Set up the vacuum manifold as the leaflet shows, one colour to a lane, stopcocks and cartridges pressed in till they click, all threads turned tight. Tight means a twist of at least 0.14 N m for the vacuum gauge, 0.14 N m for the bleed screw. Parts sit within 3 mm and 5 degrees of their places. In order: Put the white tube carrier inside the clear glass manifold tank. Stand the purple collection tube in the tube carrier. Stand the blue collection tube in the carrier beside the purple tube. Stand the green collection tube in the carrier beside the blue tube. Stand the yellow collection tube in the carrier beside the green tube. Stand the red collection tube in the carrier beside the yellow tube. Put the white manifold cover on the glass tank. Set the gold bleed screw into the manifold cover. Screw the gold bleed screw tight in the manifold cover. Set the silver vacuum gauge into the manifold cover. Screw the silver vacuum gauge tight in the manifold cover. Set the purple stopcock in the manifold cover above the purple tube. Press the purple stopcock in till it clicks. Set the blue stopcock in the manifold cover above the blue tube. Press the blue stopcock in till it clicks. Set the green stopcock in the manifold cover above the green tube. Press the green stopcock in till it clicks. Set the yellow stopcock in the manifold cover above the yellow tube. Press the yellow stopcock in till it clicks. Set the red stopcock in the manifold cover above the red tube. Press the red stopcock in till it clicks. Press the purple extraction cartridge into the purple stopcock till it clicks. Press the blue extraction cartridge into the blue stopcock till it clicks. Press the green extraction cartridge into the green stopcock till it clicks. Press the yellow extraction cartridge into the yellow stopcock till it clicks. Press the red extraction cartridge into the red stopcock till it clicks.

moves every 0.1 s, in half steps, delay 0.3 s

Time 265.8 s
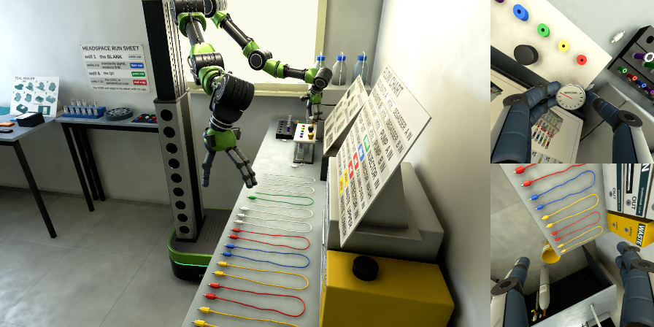C527 R486605430514595471586474456126t500425646i512574647m488574647e467549522 L584643650501600500469500595032t500525645i512475647m488475646e515570676

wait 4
L496502506496500500500
L494506507494500501500t500480494i500518494
L494508507494500501500
L494508507
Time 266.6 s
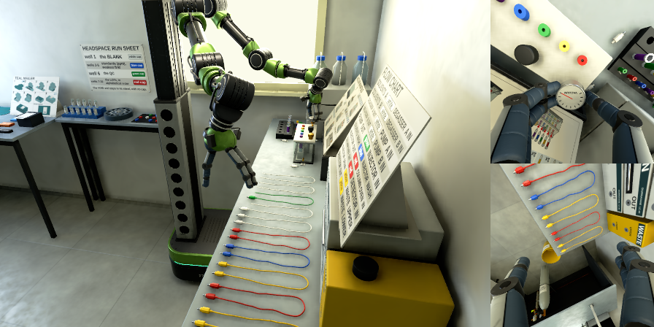C527 R487605430514595471586474456126t500425646i512574647m488574647e467549522 L584643650501600500468500595032t500525645i512475647m488475646e515570676

L497506503
L497504503
L499502503
L497502503
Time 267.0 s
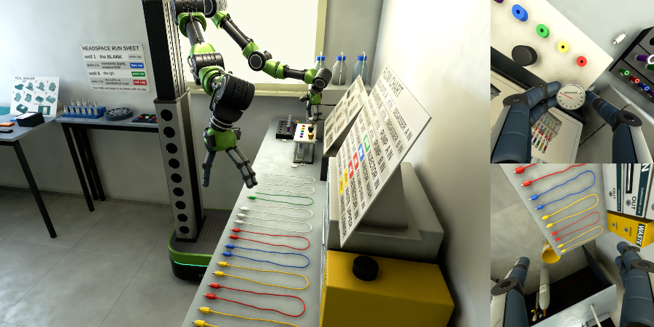C527 R487605430514595471586474456126t500425646i512574647m488574647e467549522 L583644651500600497468503595033t500525645i512475646m488475646e515571678

hold
L495500503
L496500502
L496500502
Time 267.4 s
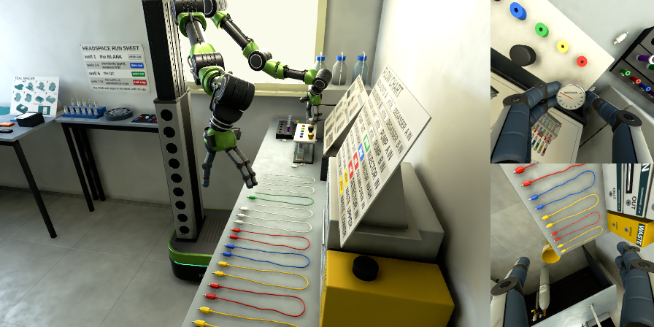C527 R487605430514595471586474456126t500425646i512574647m488574647e467549522 L584645651500600497468503595033t500525645i512475646m488475646e515571677

hold
hold
hold
L497500503503500501500t500482494i500517494m500516495
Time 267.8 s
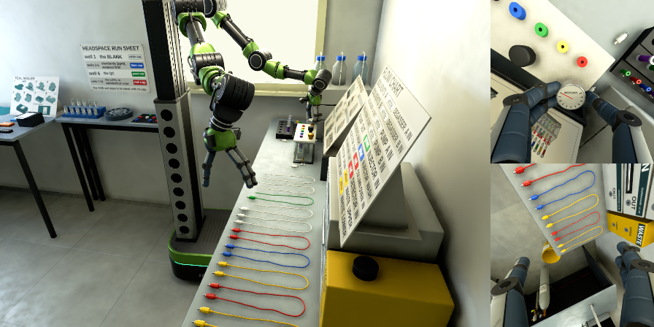C527 R487605430514595471586474456126t500425646i512574647m488574647e467549522 L584646651500600497468503595033t500525645i512475646m488475646e515571677

L498502501504508500500t500484495i500515495m500515496
L500502500504548500500t500485495m500514496
L500500500504594498500t500485496i500514496m500513496
L498500501502632499500t500486496i500513496
L497498503501650497500m500511497
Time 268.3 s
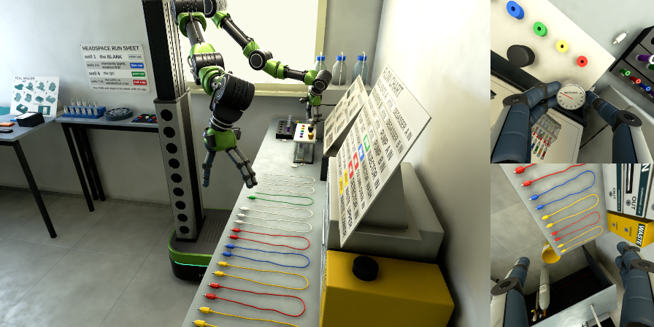C527 R487605430514595471586474456126t500425646i512574647m488574647e467549522 L584646650500600499474501596033t500525645i512475646m488475646e515570677

L497498503502658499500i500512497
L497498503501660497500
L497498503501660497500t500486496
L497498503501658497500
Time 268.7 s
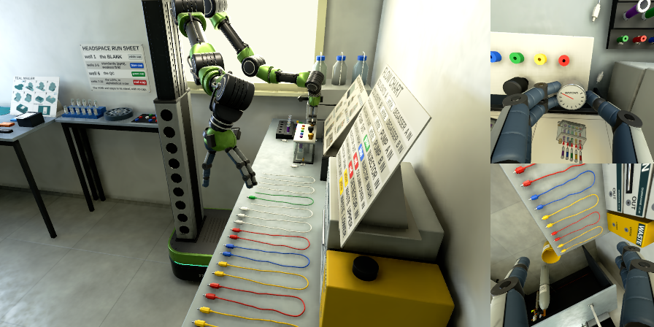C527 R486605430514595471586474456126t500425646i512574647m488574647e467549522 L584646650499600499546501589033t500526645i512475646m488476646e503582681

L497498503499656498500
L500498504498648496500
L502498504498610496500
L502496504497564495500
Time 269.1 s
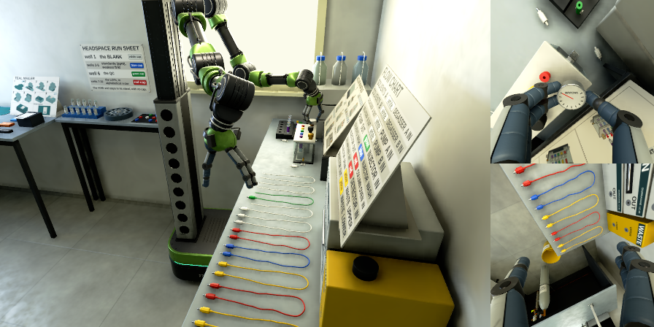C527 R487605430514595471586474456126t500425646i512574647m488574647e467549521 L584646650498600500595501532033t500526645i512475646m488476646e494589688

L502496504498528496500
hold
hold
hold
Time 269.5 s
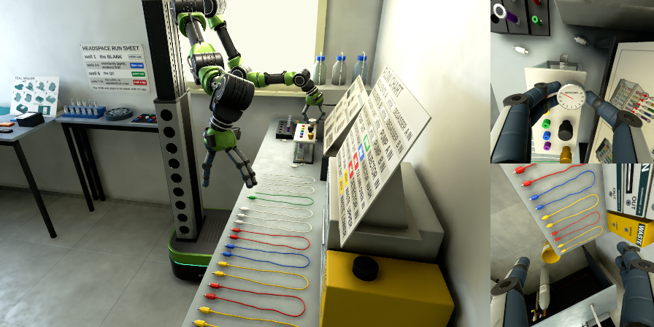C527 R486605430514595471586474456126t500425646i512574647m488574647e467549521 L584646650500600500597500475033t500526645i512475646m488476646e489592694

hold
Lt500492498i500506498m500506498
L497496503t500499500i500501500m500501500
Lt500501500i500499500m500499500
L497496503500492500500t500503500i500498500m500498500
L495498504500454500500t500503500i500496500m500496500
L495498504498410501500t500504500i500496500m500496500
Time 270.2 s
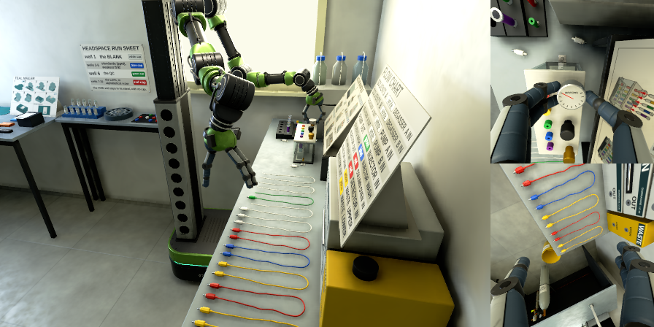C527 R487605430514595471586474456126t500425646i512574647m488574647e467549522 L584646650500600500596500473035t500527646i512474647m488475646e489592694

L496500502500372500500
L499498503500354500500
L501496502501346497500
L501496502501344497500i500499500
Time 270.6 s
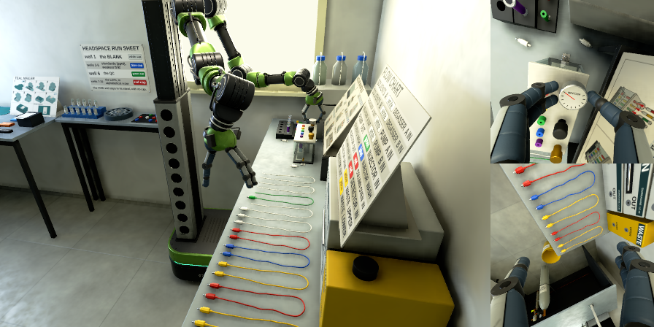C527 R487605431514595471586474456126t500425646i512574647m488574647e467549522 L584646651499600500600501501043t500531646i512471647m488471647e490592693

L501496502501342497500m500499500
L499496503502342499500
L499496503502342499500
L498496505503348501500
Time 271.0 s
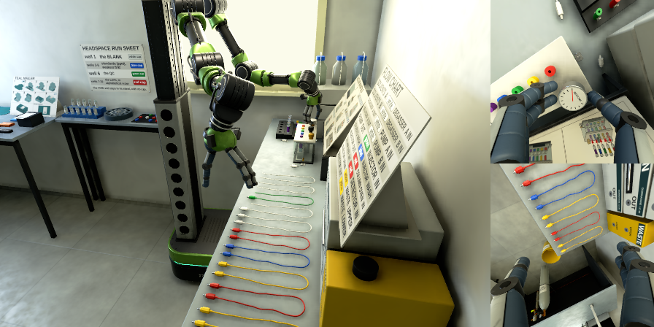C527 R487605430514595471586474456126t500425646i512574647m488574647e467549522 L584646650500600499559501581045t500532646i512470647m488470647e500584683

L496494506503386501500
hold
L496496506501472502500
hold
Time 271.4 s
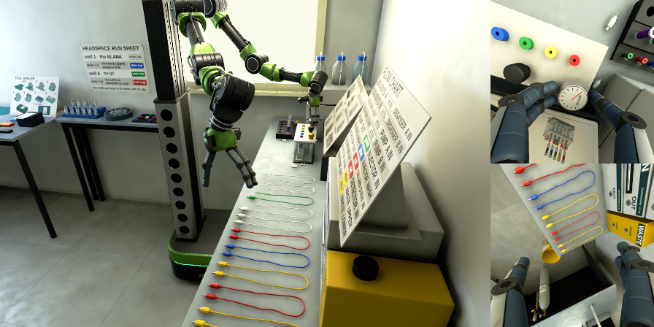C527 R487605430514595471586474456126t500425646i512574647m488574647e467549522 L584646650501600499481501598045t500532646i512469647m488469647e514571677

L497496503500498500500
hold
hold
hold
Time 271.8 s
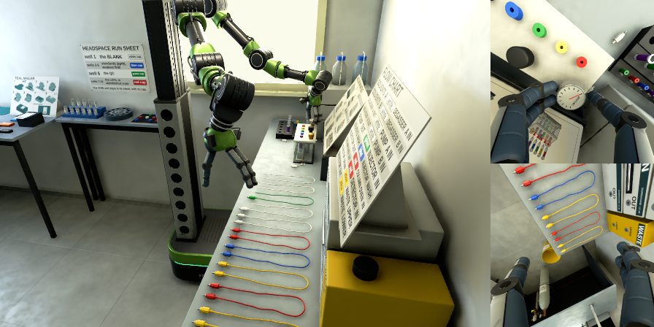C527 R486605430514595471586474456126t500425646i512574647m488574647e467549522 L584646651500600500469500595045t500532646i512469647m488469647e516569676

L498500501t500495500i500505500m500505500
L496502502
L496502502t500495500i500505500m500505500
Lt500494500i500505500m500505500
Lt500499500i500505500m500501500
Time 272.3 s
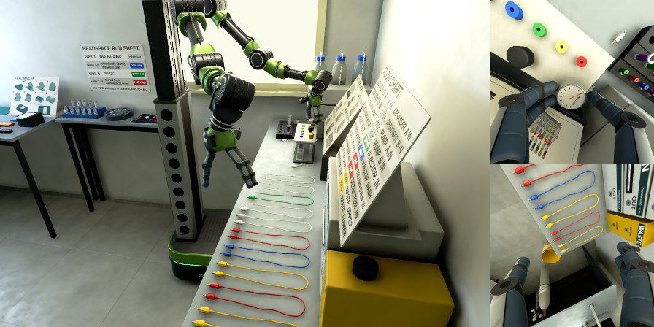C527 R487605430514595471586474456126t500425646i512574647m488574647e467549522 L584646650500600500469500595042t500530646i512471647m488471647e516569676

L497500503500508500500t500497499i500502499m500502499
L498500501498548501500t500492497i500505498m500506498
L499500503498594501500t500486495i500509497m500510497
L498500501500632500500t500485495i500511497m500510497
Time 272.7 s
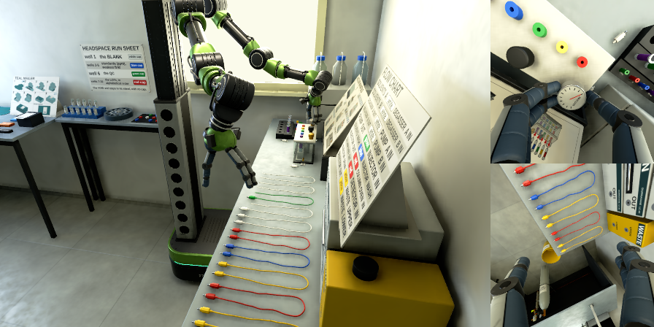C527 R487605430514595471586474456126t500425646i512574647m488574647e467549522 L584646650500600500470500595036t500528646i512475647m488474647e516569676

L497498503499650498500m500510498
L497498503501656497500
L499498503501658497500
L499498503501660497500
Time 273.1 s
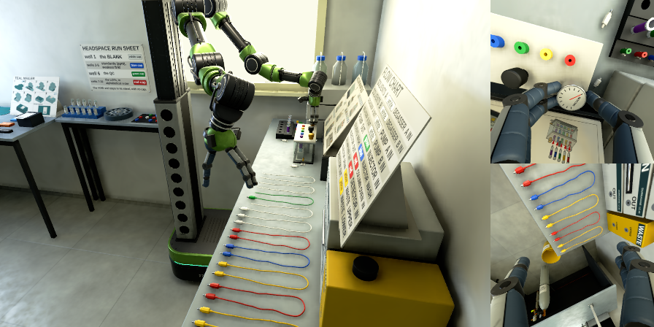C527 R487605431514595471586474456126t500425646i512574647m488574647e467549522 L584646650499600499527501596033t500526645i512475646m488475646e506579679

L499498503501658497500
L497498503498656496500
L499498503498648496500
L501498502497610495500
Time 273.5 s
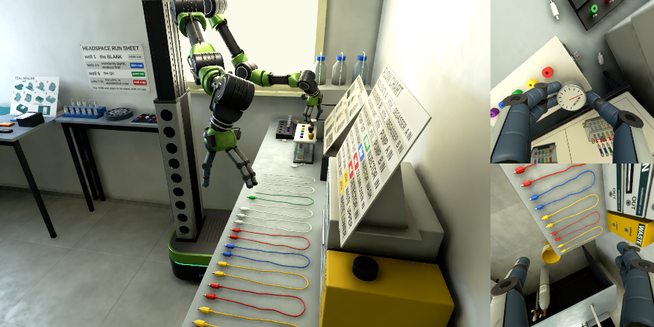C527 R487605430514595471586474456126t500425646i512574647m488574647e467549521 L584646650498600500591502542033t500526645i512475646m488475646e494589688

L501498502497566495500
L501498502498528496500
hold
hold
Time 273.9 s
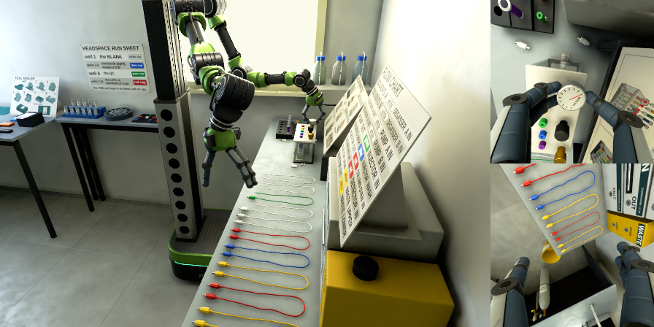C527 R486605430514595471586474456126t500425646i512574647m488574647e467549521 L584646650500600500597500477033t500526645i512475646m488475646e489592693

hold
L497496503t500492498i500506499m500506499
Lt500499500i500501500m500501500
Lt500501500i500499500m500499500
L497496503500492500500t500502500i500497500m500497500
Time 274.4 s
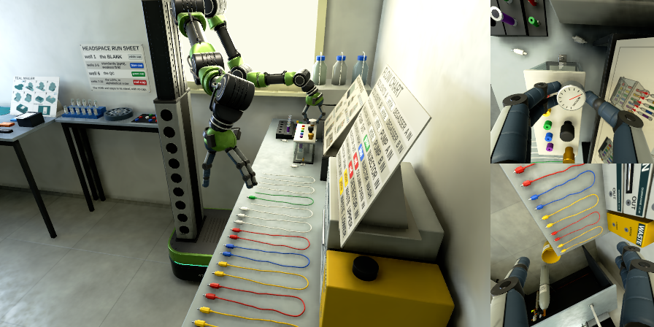C527 R487605430514595471586474456126t500425646i512574647m488574647e467549521 L584646650500600500596500473034t500526645i512475646m488475646e489592694

L497498503500454500500t500503500i500496500m500496500
L497498503500410500500
L497498503500374500500t500502500
L499496503500354500500
L501496502501346497500
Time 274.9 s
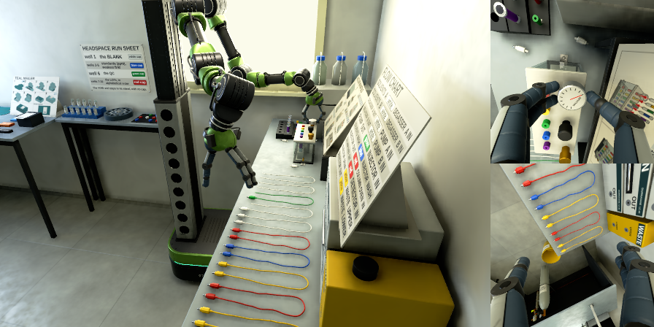C527 R487605430514595471586474456126t500425646i512574647m488574647e467549521 L584646650499600500600501492041t500530645i512472646m488471647e490592693

L501496502501342497500i500499500m500499500
L502496504503342497500t500501500
L500496504502342499500i500499500
L499496503502344499500i500499500
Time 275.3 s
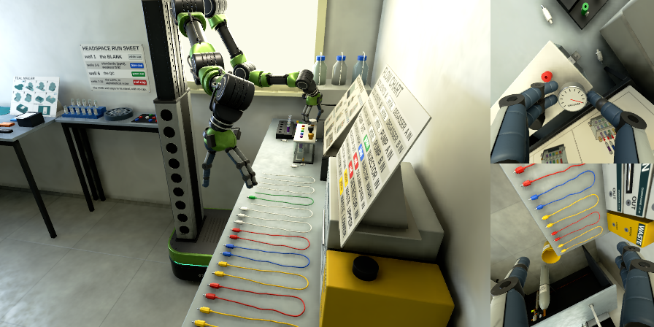C527 R487605430514595471586474456126t500425646i512574647m488574647e467549521 L583646650499600499581502558043t500531645i512471646m488470647e494588687

L498496505503348501500
L496494506503386501500
L496494506503432501500
hold
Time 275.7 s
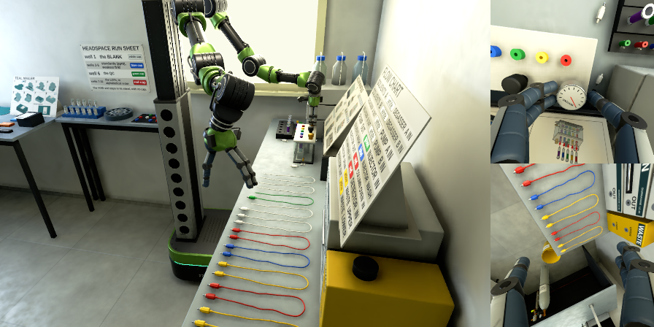C527 R487605430514595471586474456126t500425646i512574647m488574647e467549522 L584646650501600499498501600045t500531645i512470646m488470647e511574677

hold
L497496503
hold
Lt500496500i500505500m500505500
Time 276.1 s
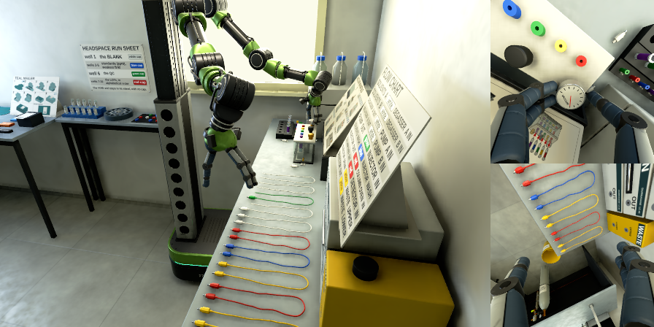C527 R487605430514595471586474456126t500425646i512574647m488574647e467549522 L584646650500600500469500595045t500531645i512470646m488470647e516569676

L499500503
Lt500496500m500505500
Lt500496500i500499500m500505500
Lt500496500i500499500m500499500
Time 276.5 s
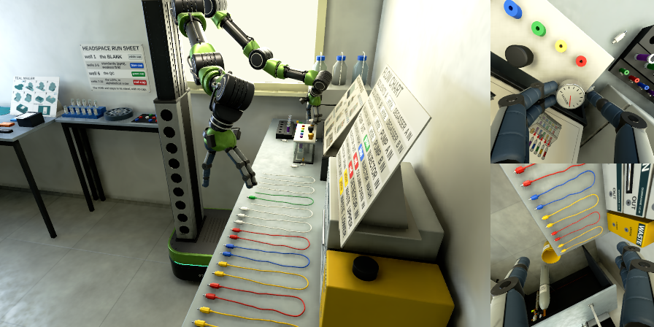C527 R487605430514595471586474456126t500425646i512574647m488574647e467549522 L584646650500600500469500595040t500529645i512472647m488472647e516569676

Lt500499500i500502500m500501500
L497498503500522500500t500494499i500506499m500505499
L498498501498568501500t500490497i500511498m500511497
L498498501498612501500t500489496m500511497
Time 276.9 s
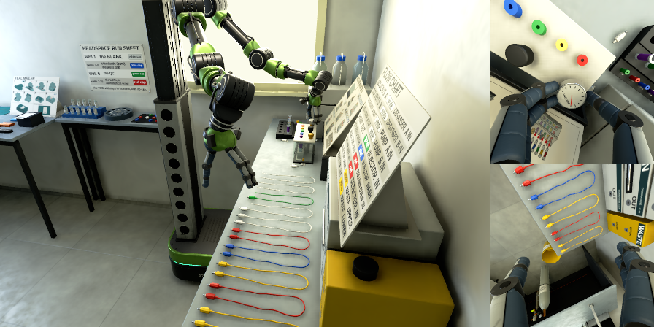C527 R487605430514595471586474456126t500425646i512574647m488574647e467549522 L584646650500600500469500595037t500526645i512472647m488473647e516569676

L497498503500640500500t500492497i500507498m500508498
L495498504501652497500t500489497i500509498m500509498
L495498504501656497500t500487497i500510498m500510498
L497498503501658497500t500486496i500511497m500512497
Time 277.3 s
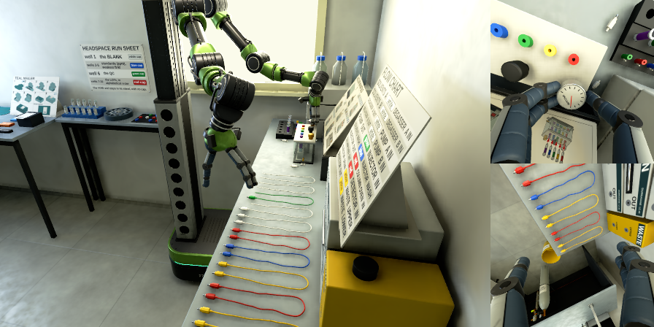C527 R487605430514595471586474456126t500425646i512574647m488574647e467549522 L584646650499600499515501599034t500526645i512474647m488475646e508577678

L497498503501658497500
L499498503499656498500m500511497
L498498505498654496500
L500496504498636496500
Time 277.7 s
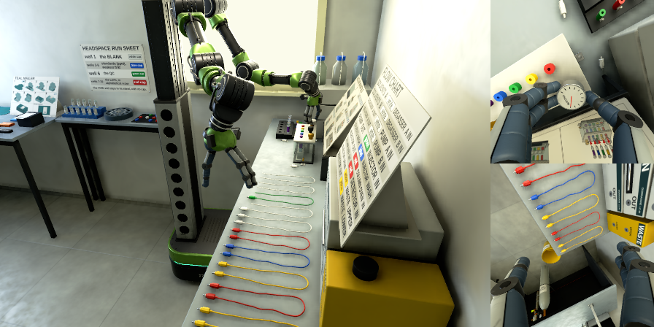C527 R486605430514595471586474456126t500425646i512574647m488574647e467549522 L584646650498600500585501553033t500526645i512474647m488475647e495588686

L500496504497592495500
hold
hold
hold
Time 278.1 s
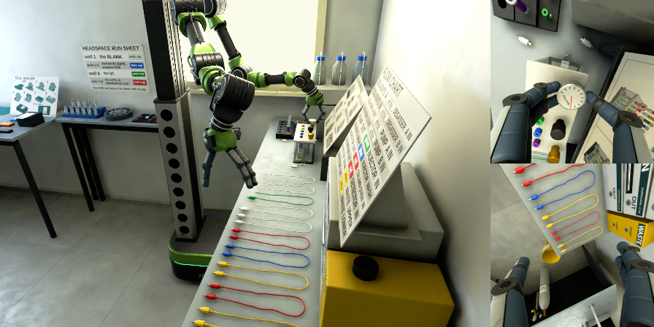C527 R487605430514595471586474456126t500425646i512574647m488574647e467549521 L584646650499600501598501481033t500526645i512475646m488476647e489592693

hold
Lt500488497i500509498m500509498
Lt500495499i500504499m500504499
Lt500501500i500499500m500499500
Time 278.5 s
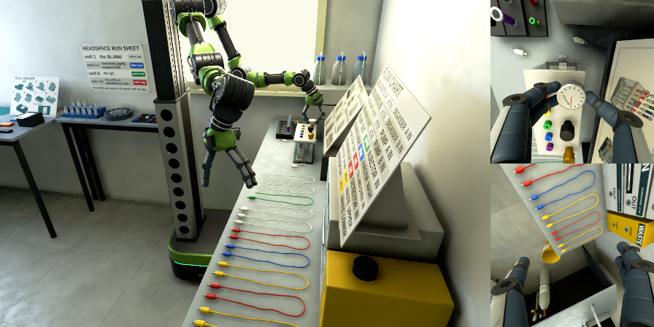C527 R487605430514595471586474456126t500425646i512574647m488574647e467549521 L584646650500600500596500474033t500526645i512475646m488475647e489592694

L497496503500494500500t500502500i500498500m500498500
L497496503500456500500t500503500i500497500m500497500
L497498503501412502500t500504500i500496500m500496500
L497498503500372500500
L499498503500354500500
L501496502501346497500m500498500
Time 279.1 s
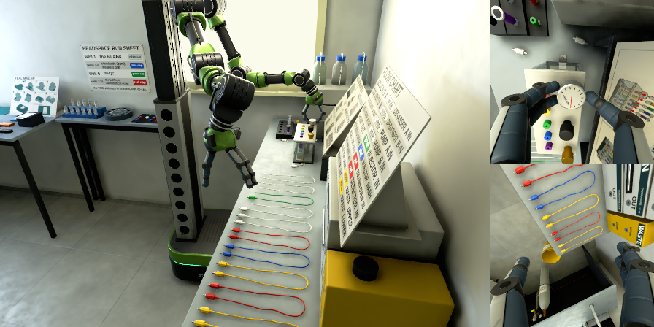C527 R487605431514595471586474456126t500425646i512574647m488574647e467549522 L584646650500600500599500484039t500529645i512472647m488473647e490592693

L501496502501344497500
L501496502502342499500
L499496503502342499500
L499496503502342499500t500501500
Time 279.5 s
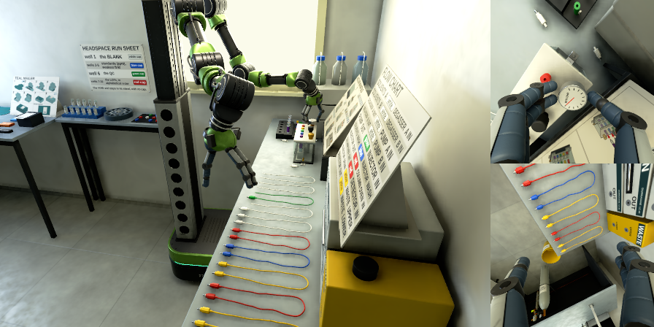C527 R487605430514595471586474456126t500425646i512574647m488574647e467549521 L583646650499600499582501558045t500531645i512469647m488470647e497587685

L496496506503348501500
L496494506503386501500
hold
L496496506503472501500
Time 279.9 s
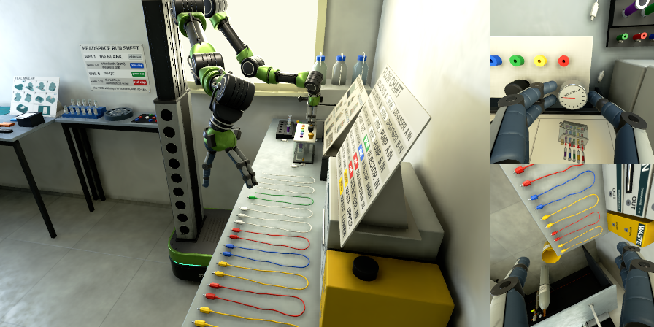C527 R487605430514595471586474456126t500425646i512574647m488574647e467549522 L584646650500600499509501600045t500532645i512469647m488469647e511575678

hold
L497498503500498500500
hold
Lt500496500i500505500m500506500
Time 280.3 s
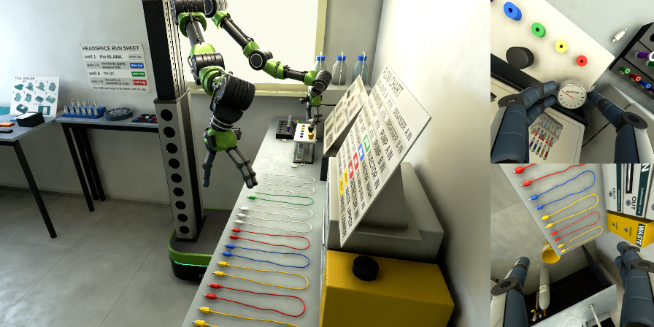C527 R487605430514595471586474456126t500425646i512574647m488574647e467549522 L584646651500600500470500595046t500532645i512469647m488469647e516569676

L498500501
Lt500496500i500505500
Lt500496500i500505500m500506500
Lt500501500i500505500m500506500
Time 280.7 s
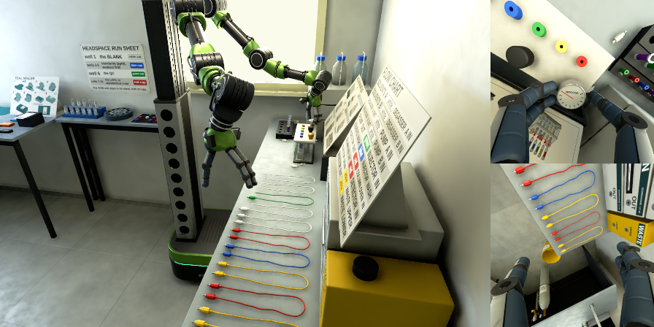C527 R486605430514595471586474456126t500425646i512574647m488574647e467549522 L584646651500600500469500595045t500532645i512470647m488470647e516569676

Lt500501500i500502500m500501500
L497500503498522501500t500495499i500503499m500504499
L497500503498566501500t500488497i500506498m500507497
L497500503497612499500t500484496i500510497m500510497
L496498502499640498500m500510497
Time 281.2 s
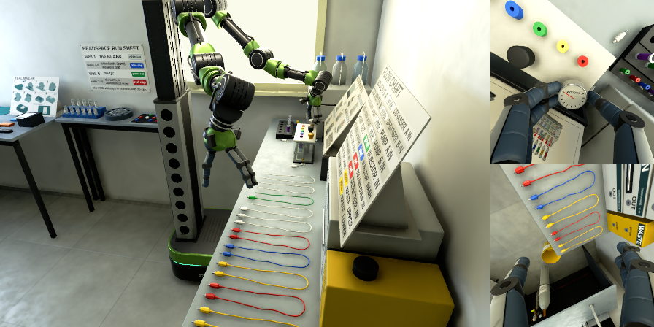C527 R487605430514595471586474456126t500425646i512574647m488574647e467549522 L584646650500600500470500595037t500530645i512475647m488476647e516569676

L495498504501652497500i500511497m500510497
L497498503501656497500m500511497
L497498503501658497500
L499498503501658497500
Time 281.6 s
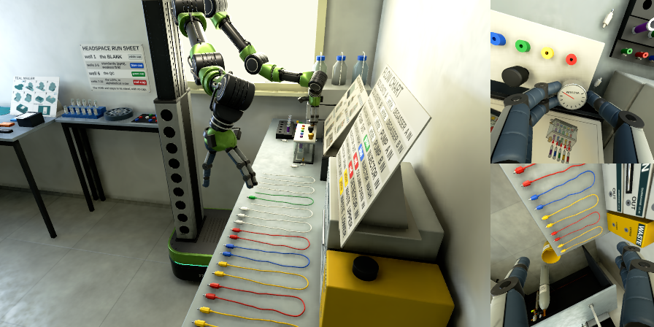C527 R487605430514595471586474456126t500425646i512574647m488574647e467549522 L584646650499600498526502597033t500527645i512476646m488477647e505580680

L499498503500658496500
L499498503498654496500
L502498504498634496500
L502496504498590496500
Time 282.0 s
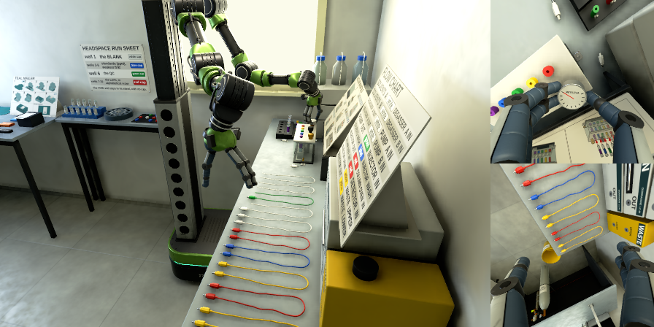C527 R487605430514595471586474456126t500425646i512574647m488574647e467549521 L584646650498600500590502544033t500527645i512476646m488477647e493589688

L502496504498548496500
hold
hold
hold
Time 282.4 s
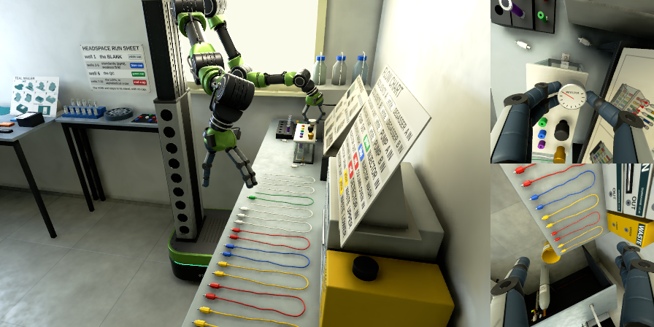C527 R486605430514595471586474456126t500425646i512574647m488574647e467549521 L584646650499600501597501478033t500527645i512476646m488477647e489592694

hold
hold
hold
hold
